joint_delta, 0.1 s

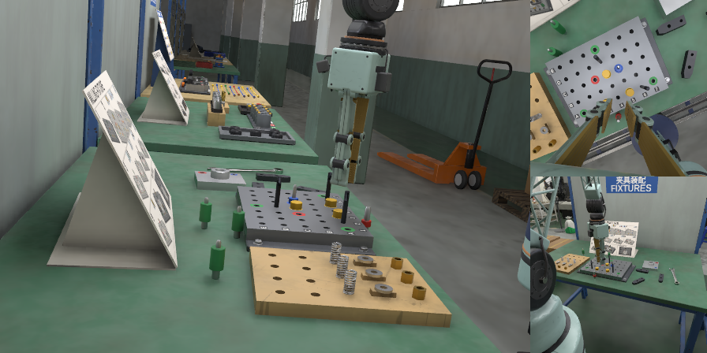R joints -10 35 124 -1 20 45, 640 111 106, 2 0 -100, -55 -84 -1, 34. Torso joints 161. Camera 944 1317 351, -12 -97 -22, -99 10 10

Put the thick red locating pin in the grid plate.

R482493529511487412500
